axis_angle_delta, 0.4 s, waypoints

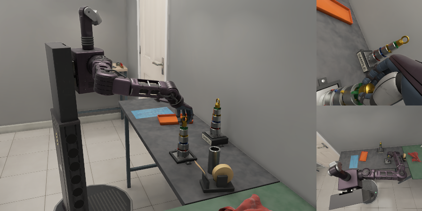R 325 -508 981, 5 -11 -99, 92 38 1, 15, tips 13 26 104, 18 52 105, 3 56 105, -10 50 102, -23 51 92. Base. Camera -346 -1451 1478, 47 82 -34, 87 -49 1

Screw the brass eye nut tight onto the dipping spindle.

position: 0.2 0.0 0.0; rotation: -0.02 0.01 -1.00 16.2; gripper: 0.2; thumb: 0.0 0.5 -0.2; index: -0.1 -0.3 -0.1; middle: 0.1 -0.3 -0.1; ring: 0.0 0.0 0.0; little: 0.0 0.1 0.0
base: 0.0 0.0 0.0
